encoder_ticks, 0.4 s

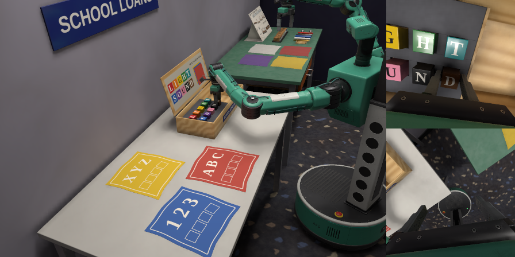R joints 148 4 -128 59 -28 101 -139, 577 -31 432, 0 0 -100, 0 -100 0, 110. L joints 86 61 -72 79 85 -104 44, 634 504 86, 0 0 -100, 45 -89 0, 42. Torso joints 462. Base. Camera -660 1674 961, 69 -51 -52, -63 -77 -7
3729,2092,595,2720,1732,3198,465,110,3023,2740,1230,2949,3013,868,2547,42,462,0,0,2048

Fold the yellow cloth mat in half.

3730,2093,594,2722,1732,3196,465,110,3087,2734,1237,2948,3031,801,2557,42,462,0,0,2048
